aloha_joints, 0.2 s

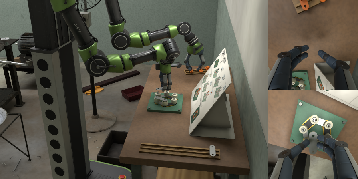R joints -35 14 86 40 -98 96, 424 108 89, 0 -1 -100, 58 -81 0, 18, tips 0 -18 145, 12 18 146, -12 16 147. L joints 23 3 100 16 -67 155, 520 381 96, 0 0 -100, 100 0 0, 25, tips 0 22 145, 12 -20 146, -12 -21 147. Torso joints 756. Base. Camera 825 -1350 820, -32 84 -44, 94 35 -3
[0.407, 0.059, 1.753, 0.279, -1.172, 2.710, 0.20, 0.000, 0.022, 0.145, 0.012, -0.020, 0.146, -0.012, -0.021, 0.147, -0.616, 0.240, 1.503, 0.702, -1.707, 1.681, 0.14, 0.000, -0.018, 0.145, 0.012, 0.018, 0.146, -0.012, 0.016, 0.147, 0.756, 0.000, 0.000, 0.000]

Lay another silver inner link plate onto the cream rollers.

[0.407, 0.058, 1.754, 0.279, -1.172, 2.711, 0.20, 0.000, 0.022, 0.146, 0.012, -0.020, 0.147, -0.012, -0.021, 0.147, -0.678, 0.269, 1.422, 0.701, -1.693, 1.604, 0.03, 0.000, -0.011, 0.143, 0.012, 0.013, 0.145, -0.012, 0.008, 0.144, 0.756, 0.000, 0.000, 0.000]
